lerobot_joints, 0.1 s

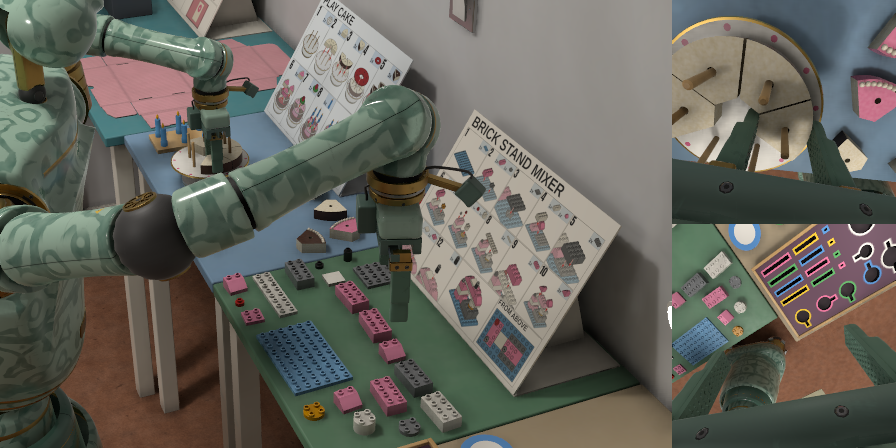R joints 136 41 -102 61 -126 137 148, 603 -355 339, 0 0 -100, 0 -100 0, 110. L joints 113 103 -108 120 114 -98 -119, 352 496 63, 0 0 -100, 25 -97 0, 45. Torso joints 193. Base. Camera 461 -1454 1081, 6 86 -51, 100 -6 1
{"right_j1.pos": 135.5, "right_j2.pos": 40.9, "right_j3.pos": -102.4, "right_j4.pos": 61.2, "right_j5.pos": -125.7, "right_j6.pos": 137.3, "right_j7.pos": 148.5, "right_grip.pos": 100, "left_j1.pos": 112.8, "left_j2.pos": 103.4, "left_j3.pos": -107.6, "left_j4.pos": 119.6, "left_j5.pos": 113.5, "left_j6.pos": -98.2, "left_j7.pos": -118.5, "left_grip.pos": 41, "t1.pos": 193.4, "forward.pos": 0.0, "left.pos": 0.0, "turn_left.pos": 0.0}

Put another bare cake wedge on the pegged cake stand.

{"right_j1.pos": 135.6, "right_j2.pos": 40.9, "right_j3.pos": -102.4, "right_j4.pos": 61.3, "right_j5.pos": -125.7, "right_j6.pos": 137.3, "right_j7.pos": 148.5, "right_grip.pos": 100, "left_j1.pos": 112.7, "left_j2.pos": 103.3, "left_j3.pos": -107.6, "left_j4.pos": 119.7, "left_j5.pos": 113.5, "left_j6.pos": -98.1, "left_j7.pos": -118.3, "left_grip.pos": 51, "t1.pos": 193.3, "forward.pos": 0.2, "left.pos": 0.0, "turn_left.pos": 0.0}
